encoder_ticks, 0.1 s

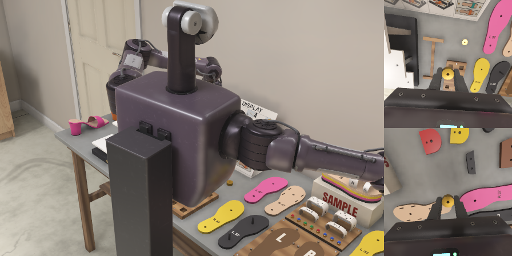R joints 83 70 -122 63 -53 14 17, 418 -588 108, 0 0 -100, -95 31 0, 27. L joints 96 41 -111 84 -73 7 -54, 539 248 236, 0 0 -100, -11 -99 0, 25. Torso joints 877. Base. Camera -738 -646 1106, 70 54 -48, 61 -79 1
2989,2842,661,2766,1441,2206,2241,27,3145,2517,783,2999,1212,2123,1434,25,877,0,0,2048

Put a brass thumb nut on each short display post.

2989,2842,661,2766,1441,2206,2240,0,3145,2518,783,3000,1212,2123,1435,0,878,9,36,2043
